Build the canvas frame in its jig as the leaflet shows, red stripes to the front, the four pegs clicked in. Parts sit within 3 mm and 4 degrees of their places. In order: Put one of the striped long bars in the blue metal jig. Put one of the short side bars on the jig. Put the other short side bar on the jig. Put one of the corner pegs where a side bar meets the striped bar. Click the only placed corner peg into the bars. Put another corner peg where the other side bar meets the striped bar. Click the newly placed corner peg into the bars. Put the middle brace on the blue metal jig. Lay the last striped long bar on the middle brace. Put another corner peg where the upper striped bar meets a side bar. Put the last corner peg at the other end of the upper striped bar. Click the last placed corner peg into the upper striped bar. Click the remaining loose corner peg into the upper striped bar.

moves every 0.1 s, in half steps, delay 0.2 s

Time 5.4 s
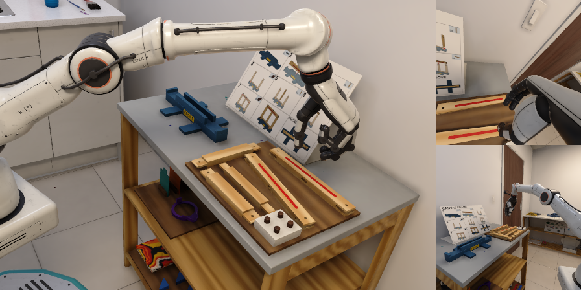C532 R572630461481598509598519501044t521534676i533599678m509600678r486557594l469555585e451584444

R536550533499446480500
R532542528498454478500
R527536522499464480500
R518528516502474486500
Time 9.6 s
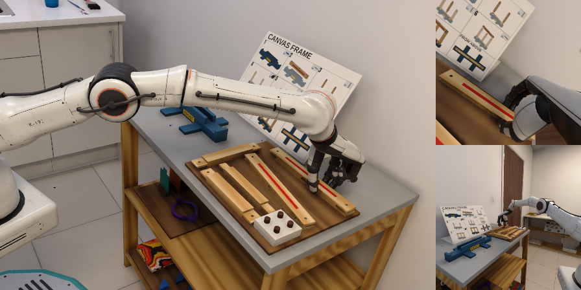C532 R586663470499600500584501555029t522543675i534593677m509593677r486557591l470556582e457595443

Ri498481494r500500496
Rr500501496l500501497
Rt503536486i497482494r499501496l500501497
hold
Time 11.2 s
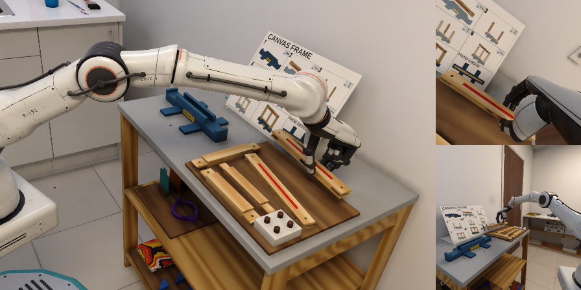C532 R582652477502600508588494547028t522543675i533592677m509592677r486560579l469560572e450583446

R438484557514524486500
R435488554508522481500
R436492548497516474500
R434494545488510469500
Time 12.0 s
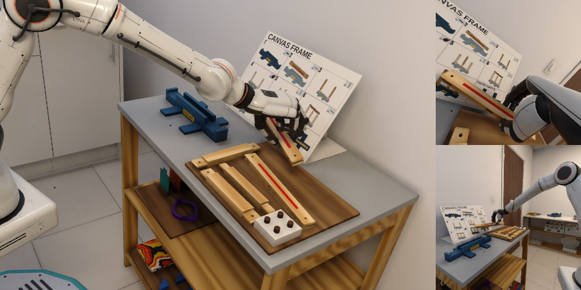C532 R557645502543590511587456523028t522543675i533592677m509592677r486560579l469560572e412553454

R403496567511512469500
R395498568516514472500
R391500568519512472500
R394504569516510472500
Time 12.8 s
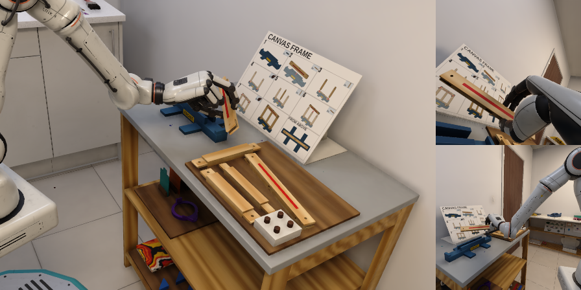C532 R517641528581558510558419501028t521543675i533592677m509592677r486560579l469560572e400552466

R425522560495498474500
R446524545495498481500
R471522528497498487500
R486518514498498494500
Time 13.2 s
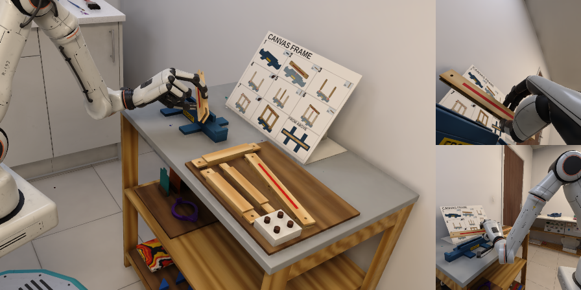C532 R496643542592538509538407502028t521543675i533592677m509592677r486560579l469560572e401560484

R498508507499498498500
hold
hold
hold
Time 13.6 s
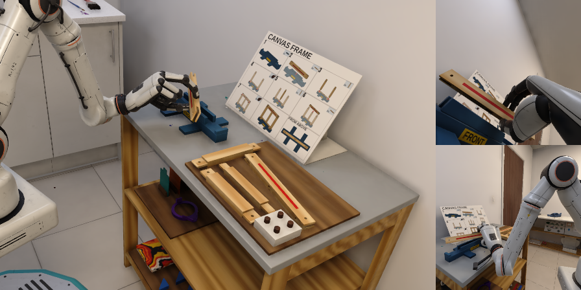C532 R492646546594532510532405505028t521543675i533592677m509592677r486560579l469560572e401564491

R499498498
hold
hold
R502500496
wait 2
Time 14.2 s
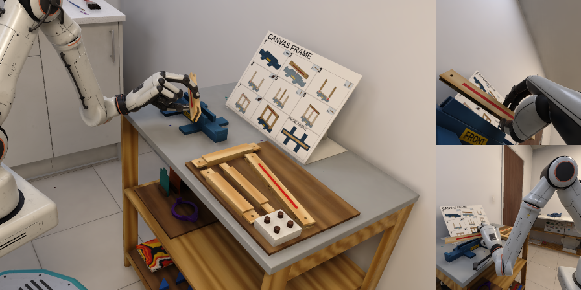C532 R492647546594532510532405505028t521543675i533592677m509592677r486560579l469560572e402564491

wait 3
Rt504535487m499481492r500501500
hold
hold
R500504497502500499500
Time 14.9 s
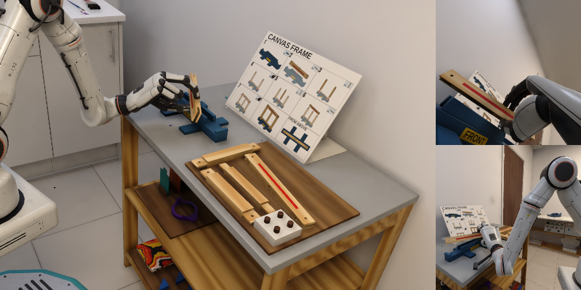C532 R492647546594532510532405505028t521543676i533592677m508592677r486561579l469560572e402564491

R499512496
R501516494502500499500
R500514497
R500510497
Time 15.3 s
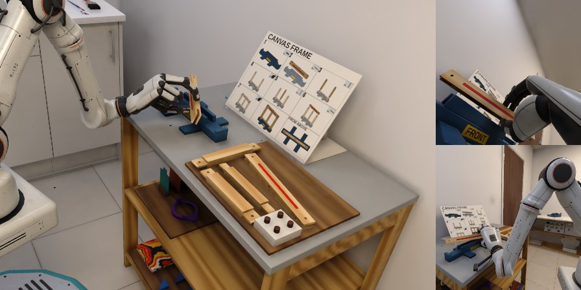C532 R492649545594532510532405504028t521543676i533592677m508592677r486561580l469560572e402565492

R499506498t502527491i499486496m500486494
Rt501509498i500495499m500495498
Rt500499500i500501500m500501500
Rt500499500i499501500
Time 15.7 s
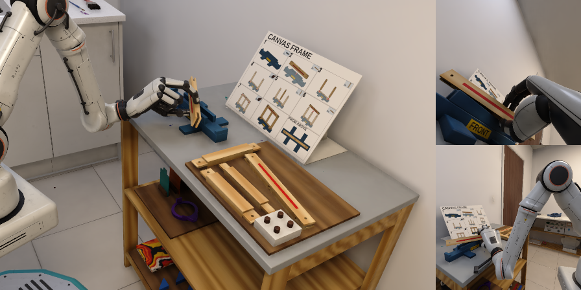C532 R493651545594531510531405504028t521543676i534592677m509592677r486561580l469560572e403567494

Rt500499500i499502500m500502500
Rt500498500i500502500m500502500
Rt500493500i500506500m500505500r500499502l500499502
R500498497t500492500i501507500m500506500r500496505
Ri500505500m500504500r500497508l501497507
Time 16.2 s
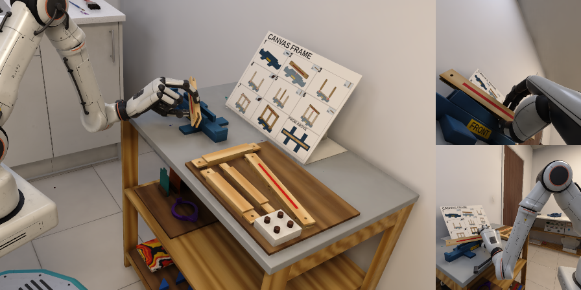C532 R492651545594532510531405504035t521540676i533596678m508596678r486561580l469560572e403567494

Ri500501500r500499506l501498504
Rr500500504l501498508
Rr500500503
Rr500500503l501499506
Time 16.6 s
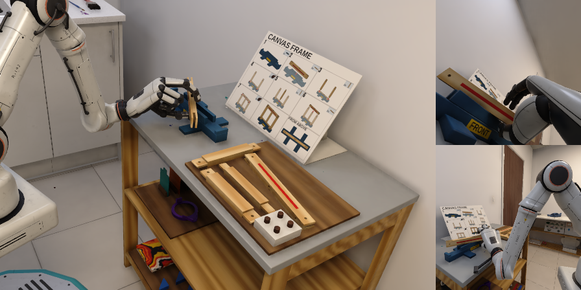C532 R493651545594532510531405504047t521533676i533601678m509600678r486558587l469557578e403567494

Rr500500503
Rr500500503
Rr500500503
R498504497
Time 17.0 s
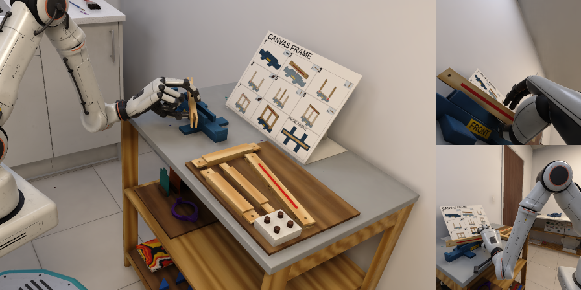C532 R493651545594532510531405504047t521533676i533601678m509600678r486557592l470555585e403567494

R495508497
R482506496
R468500495
R469494496504498502500
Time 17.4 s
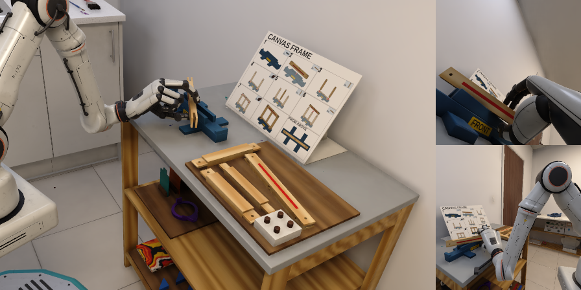C532 R491652545594532510531405504047t521532676i533601678m509600678r486557594l470555585e403568495

R480488498509494505500t500501500i500499500m500498500
R493482498517488512500t500503500i500497500m500495500
R500472500528480519500i500497500
R511464501534472527500t500503500i500497500m500496500
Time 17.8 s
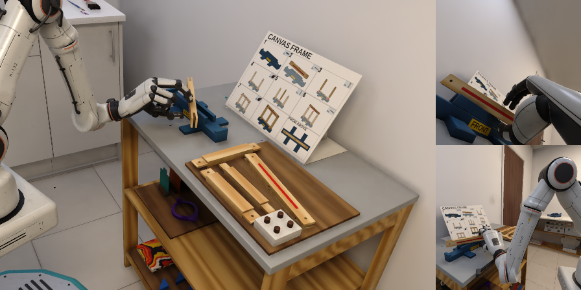C532 R486651545593534515534406501046t521533676i533600678m508599678r486557594l470555585e400566494

R518460504536466533500i500497500
R519462505531464536500t500502500i500497500
R516464508527464537500t500503500
R513468507519464536500t500502500i501500500m500498500
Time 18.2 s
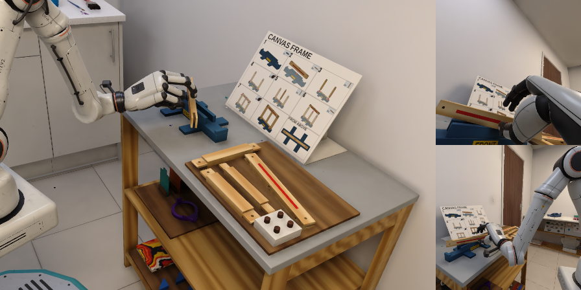C532 R489644548575546547557419488037t521536676i533595678m508594678r486557594l470555585e396553473

R511474507510466535500t501511498i500496499m500494498r500500497l500501497
R509476508500468533500t500499500i500501500m501500500r499500500l500501500
R506480508492470532500t500506499i499497500m500497499r500500499l500500499
R505486506484474528500t499495501i500501501m500504501r500500502l500499502
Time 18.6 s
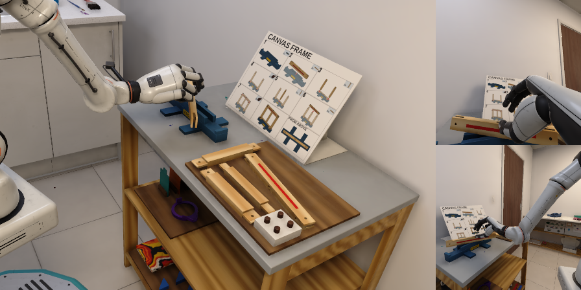C532 R490640552550556566577436496028t522543675i534593677m508591677r486557592l470556583e392548459

R508488507477478526500
R510492503473486527500t500496501
R513494497472496530500
R516492498476506534500
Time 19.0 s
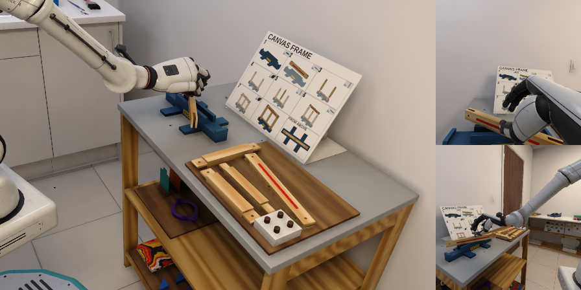C532 R490639554521575563588458520034t521539676i533594678m509594677r486557594l469555585e386546449

R510494503480512539500
R502496509479512537500
R505498509472512532500
R504500512462510523500
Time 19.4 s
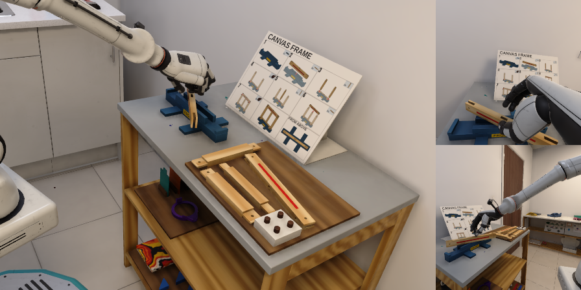C532 R491639555504586551597484520034t521539676i533594678m509594678r486557594l469555585e387546449

R501502514453504512500
R502498516450504501500
R506494513454506493500
R505494509465506492500
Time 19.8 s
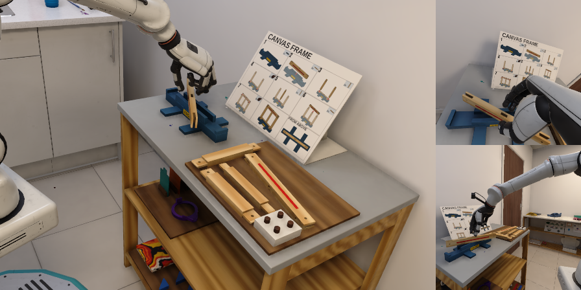C532 R491640556494598518599504515034t522539676i533594678m509594678r486557594l469555585e395549461

R502494509478504492500
R501498504488502494500
hold
R499500498
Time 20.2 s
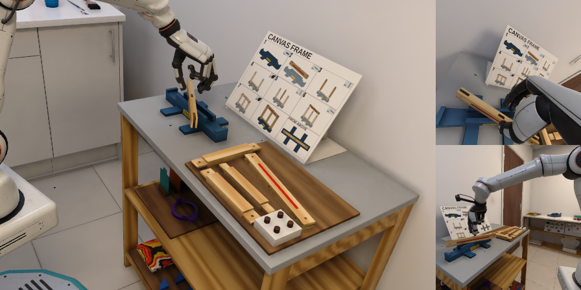C532 R493639557499600501599500510034t522539676i533594678m509594678r486557594l469555585e398551467

hold
hold
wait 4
R500508497
R502520499500498500500
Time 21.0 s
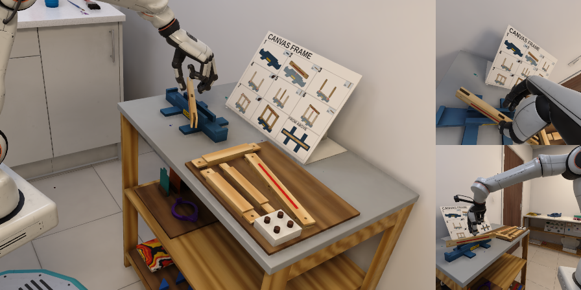C532 R493639557500600500599500510034t522539676i533594678m509594678r486557594l469555585e398552468

R502528499
R500530497
R500524497
R499514498
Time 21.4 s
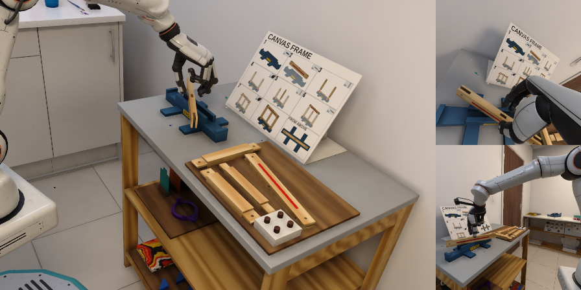C532 R493644557500600499599500511034t522539676i533594678m509594678r486557594l469555585e399553469

R499506498
hold
hold
Rt500502500i500497500m500498500
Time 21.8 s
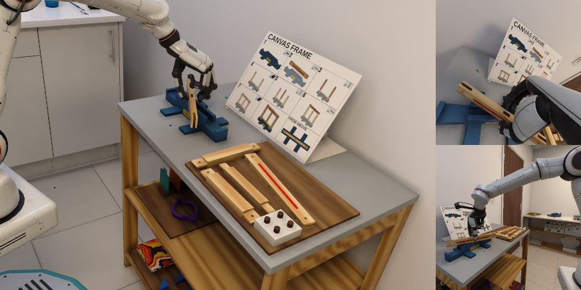C532 R493647557500600500599500511034t522539676i533594678m509594678r486557594l469555585e400553470

Rt500508500i500492500m500492500
Rt500511500i500489500m500489500
Rt500510500i500495500m500490500
Rt500503500i500495500m500495500
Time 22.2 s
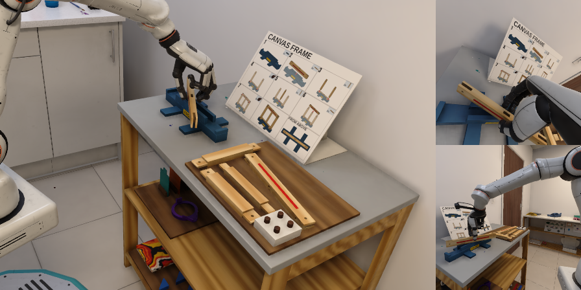C532 R493647557500600500599500511020t522545676i533587678m509587678r486557594l469555585e400553470

Rt500504499i500496499m500498499r500500499l501500499
Rt502519493i498489496m500492495r500500496l501501497
Rt503531488i497484494m499486493l501501496
Rt503528489i497486495m499488494r500500496l501501496
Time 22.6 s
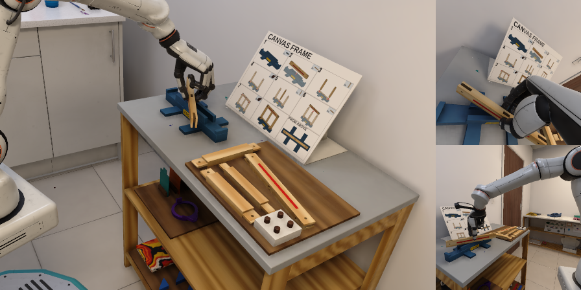C532 R493647557500600500599500511015t522548676i534583678m509584678r486557593l470555584e400553470

Rt503528490i498485495m499486494r500500496l501501496
Rt503527490r500500496
Rr500501496l500501497
Rt503525491i497486495m499487495r500501496l500501497
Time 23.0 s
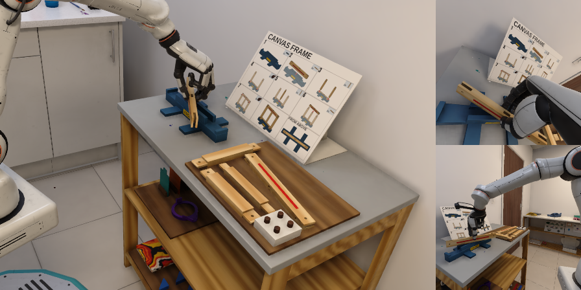C532 R493647557500600500599500511013t521549676i534583678m509584677r486557587l470557579e400553470

Rt503529489i497485494m499486494r499501496l500501497
R499492498502496499500t504536485i496481493m499482492r499501496l500501497
R499488498503490498500t505537484i496480492m499482491l500501497
R500488500502480493500t505538484i496479492m499481491r500502497
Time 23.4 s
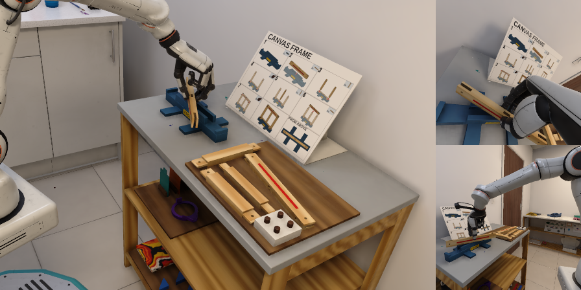C532 R493647557500600500599500513013t521549676i534583678m509584678r486558582l469558575e399553469

R504492502503472490500l500501498
R502494503504464489500
R501496502506458488500r499502499
R501496502507460487500
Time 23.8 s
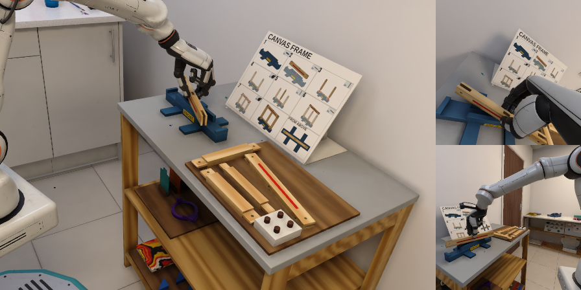C532 R494645558506600502594494532012t522549676i534583678m510583678r486560580l469560572e397551465

R503498500506466488500
R503500500504476492500
R503500500503486495500
hold
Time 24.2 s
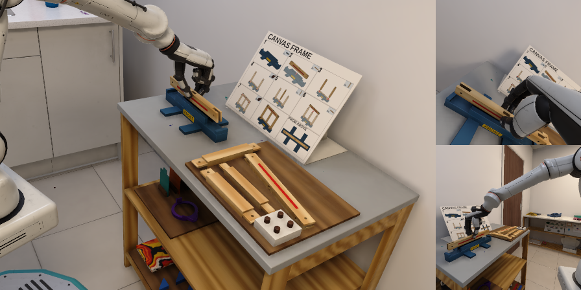C532 R495645559513599508582485555012t522549676i534583678m510583678r485561579l469560572e396549461

R500498497
hold
hold
hold
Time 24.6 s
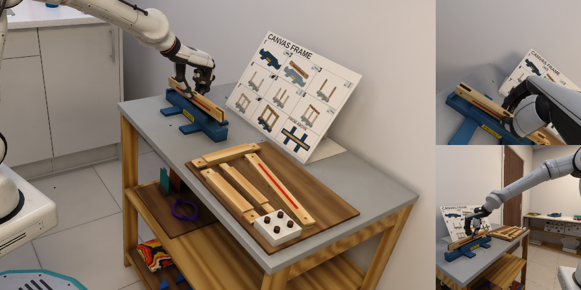C532 R495646560514599509580484557012t522549676i534583678m510583678r485561579l469560572e396549460

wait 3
R499500498502502499500
R498504497503508498500
R496506498505510496500
R497506500
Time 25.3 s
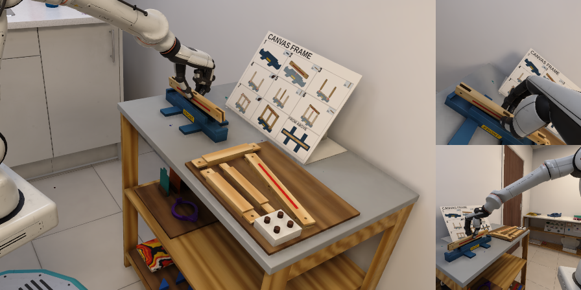C532 R495646560515598510582482555012t522549676i534583678m510583678r485561579l469560572e395549460

R496504498
R493502495
R495500494497500505500t506538484i496480492
R504502499492500512500
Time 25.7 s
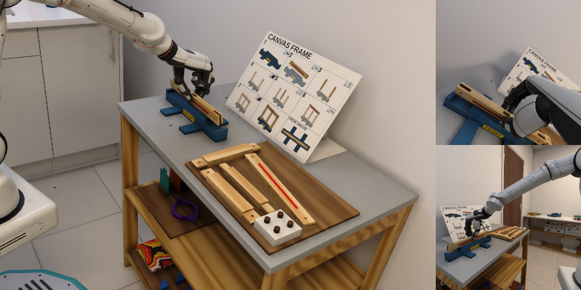C532 R494648559516598511583481552012t522549676i534582678m510583678r485561579l469560572e395549460

R507506502490500516500
R504506502492500516500
R503502500497500512500
R504504499497500512500
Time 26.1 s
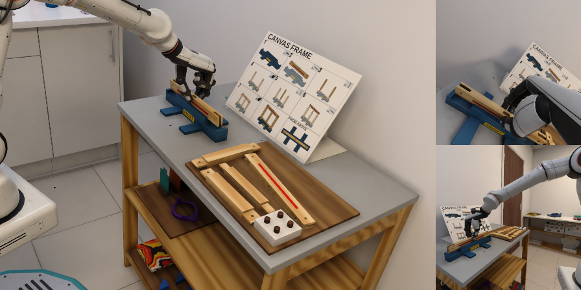C532 R495649560506600505584492553012t522549676i534583678m510584678r485561579l469560572e399551464

R505504496497500510500
R505502493
R502500493500500500500
R500502497498500497500
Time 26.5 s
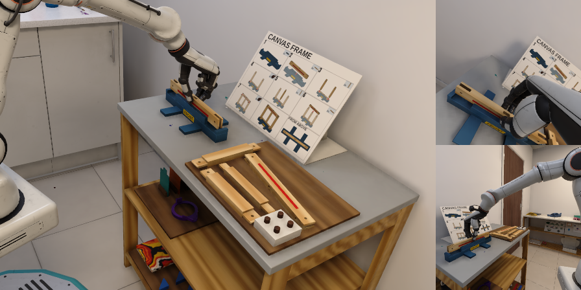C532 R496650559500600503585499553012t522549676i534583678m510583678r485561579l469560572e401552465

R498506501495500497500
R497506502
R498504501
hold
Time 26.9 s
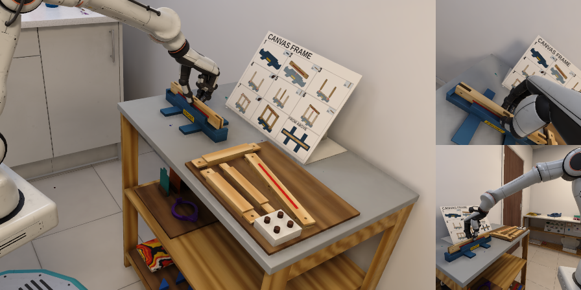C532 R496651559502600500584499554012t522549676i534583678m510583678r485561579l469560572e402552466

hold
R499498498
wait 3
Rt507538483m497480490
hold
hold
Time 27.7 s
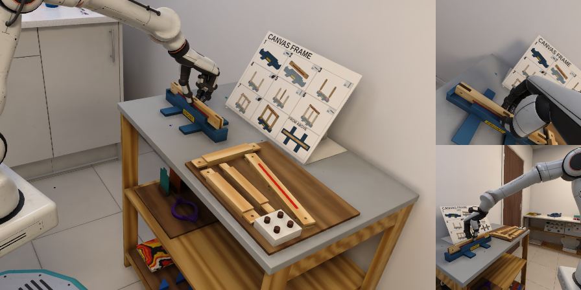C532 R496651559501600500584499554012t522549676i534583678m510583678r485561579l469560572e402552466

hold
Rt506529489i497485494m500485493
Rt502510497i499495498m500495498
Rt500499500i500501500m500501500r501500500l499500500
Rt500499500i500501500
Rt500499500i500502500m500502500
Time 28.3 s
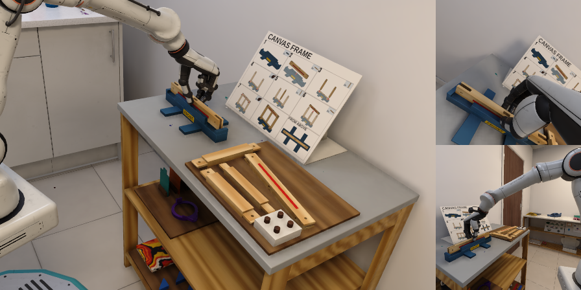C532 R496651560501600500584499554015t521548676i534584678m508584678r486561579l468560572e402552466

Rt500499500i500502500m500502500
Rt500495500i500507500m500505500r499499502l501499502
Rm500505500r500496505l501499504
Ri500504500r500497509l502497507
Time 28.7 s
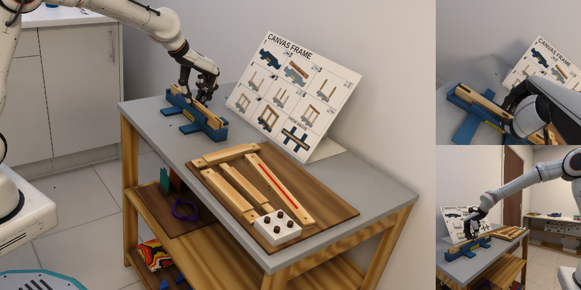C532 R496651560502600500584499554019t521546676i534586678m508587678r486561579l467560572e402552466

Rm501501500r500499505l502496506
Rr500499503l501498506
Rr500500503l501499505
Rl500501504
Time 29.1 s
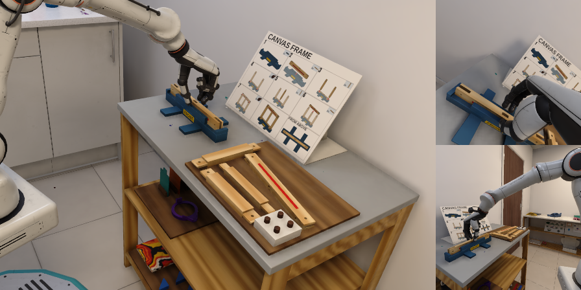C532 R496651560501600500584499554028t521542676i534591678m509591678r486558587l469555580e402552466

Rr500500503l501500503
Rr500500503
R499496498r500500503
R499486498
R499474496
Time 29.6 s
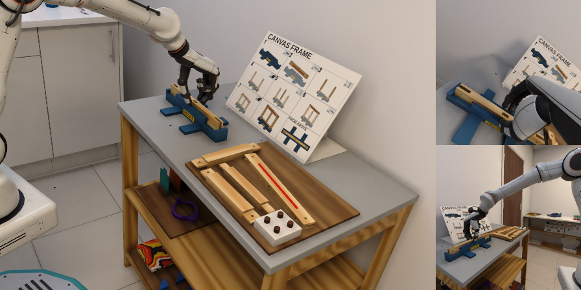C532 R496651560501600500584499554028t521542676i534591678m509591678r486557591l470555585e402552466

R503472485
R508474471t500497500i500503500m500503500
R515478448t500494500i500506500m500506500
R519482424m500506500
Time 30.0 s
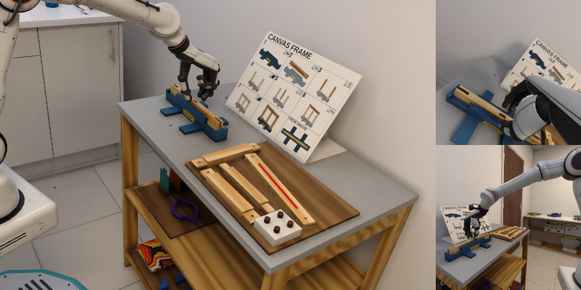C532 R496647558502600500584498554028t521542676i534591678m509591678r486558593l470555585e401552465

R524486402501500502500
R527494386500498503500
R530500380
R532506376
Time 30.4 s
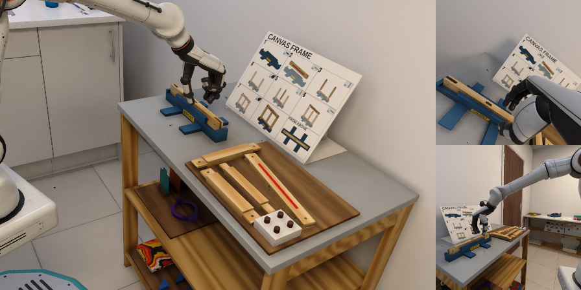C532 R502643540501600501584498554040t521536676i534597678m509597678r486558593l470555585e396548455

R532508376
R531510378
R532512376
R531514378497498502500
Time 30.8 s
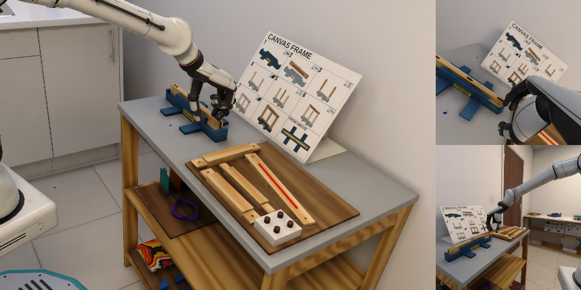C532 R508645516501600501584499554040t521536676i534597678m509597678r486558593l470555585e394547449

R531516378
R533518377
R531516378497500500500
R529514382
